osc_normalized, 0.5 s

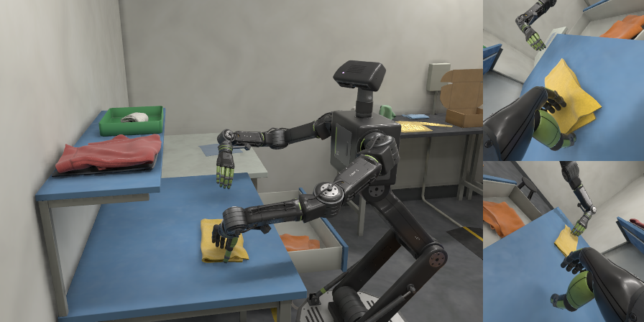R 551 -166 904, 19 20 -96, -4 98 20, 57, tips 15 11 125, 21 83 125, 4 83 125, -13 83 121, -28 86 109. L 606 297 845, 20 -13 -97, 8 99 -12, 55, tips 15 -12 124, 21 -82 126, 4 -82 125, -13 -83 121, -28 -85 110. Base. Camera 725 1529 1574, -13 -94 -31, -99 15 -1

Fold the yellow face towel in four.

[0.000, 0.000, 0.000, 0.000, 0.000, 0.000, -0.18, 0.000, 0.000, 0.000, 0.000, 0.000, 0.000, 0.000, 0.000, 0.000, 0.000, 0.000, 0.000, 0.000, 0.000, 0.000, -0.001, 0.000, -0.019, 0.000, 0.000, 0.000, -0.15, 0.000, 0.000, 0.000, 0.000, 0.000, 0.000, 0.000, 0.000, 0.000, 0.000, 0.000, 0.000, 0.000, 0.000, 0.000, 0.000, 0.000, 0.000]
